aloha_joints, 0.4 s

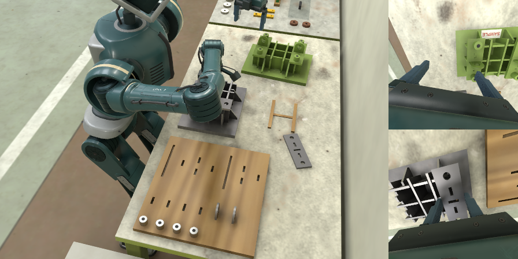R joints 108 17 -96 120 -76 80 101, 301 -3 960, 1 1 -100, 0 -100 -1, 52. L joints 0 115 2 108 -66 85 -94, 360 440 1019, -1 1 -100, 93 -36 -1, 110. Torso joints 344. Base. Camera 500 -1037 1875, -17 68 -71, 97 25 0
[0.003, 2.005, 0.030, 1.889, -1.152, 1.475, -1.638, 1.00, 1.889, 0.297, -1.682, 2.101, -1.323, 1.393, 1.764, 0.47, 0.344, 0.000, 0.000, 0.000]

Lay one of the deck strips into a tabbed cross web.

[0.004, 2.004, 0.029, 1.890, -1.153, 1.475, -1.638, 1.00, 1.879, 0.295, -1.695, 2.098, -1.331, 1.394, 1.759, 0.38, 0.344, 0.000, 0.000, 0.000]
